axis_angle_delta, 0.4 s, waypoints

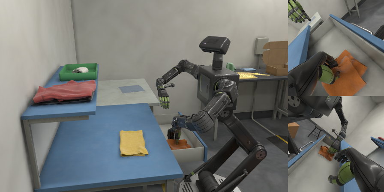R 299 -242 882, -1 35 -94, 1 94 35, 56, tips 15 11 124, 21 83 125, 4 83 125, -13 83 121, -28 86 109. L 296 52 735, 0 5 -100, 0 100 5, 10, tips 16 -38 122, 21 -63 125, 4 -64 124, -13 -61 122, -28 -62 110. Base. Camera 725 1529 1574, -13 -94 -31, -99 15 -1

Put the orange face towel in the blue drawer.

right position: 0.0 0.0 0.0; gripper: 5.7; thumb: 0.0 0.0 0.0; index: 0.0 0.0 0.0; middle: 0.0 0.0 0.0; ring: 0.0 0.0 0.0; little: 0.0 -0.1 0.0
left position: 0.0 0.8 1.9; rotation: 0.58 0.81 -0.03 0.1; gripper: 0.0; thumb: 0.1 -1.0 -0.3; index: 0.0 0.6 -0.2; middle: 0.0 0.3 -0.1; ring: 0.0 0.2 0.0; little: 0.0 0.1 0.0
base: 0.0 0.0 0.0
